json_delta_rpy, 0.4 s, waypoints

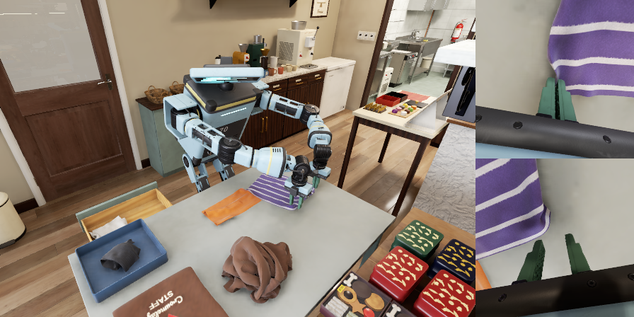R 624 -25 853, 0 1 -100, 99 17 0, 32. L 572 213 813, -1 0 -100, -99 -15 1, 3. Base. Camera 1145 -833 1649, -65 56 -51, 66 76 0

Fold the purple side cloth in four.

{"right": {"position": {"x": -10.1, "y": 15.0, "z": -21.3}, "rotation": {"roll": 0.0, "pitch": 0.0, "yaw": -5.6}, "grip": 0.26}, "left": {"position": {"x": -0.1, "y": 0.9, "z": -4.1}, "rotation": {"roll": 0.1, "pitch": 0.0, "yaw": 0.0}, "grip": 0.01}}
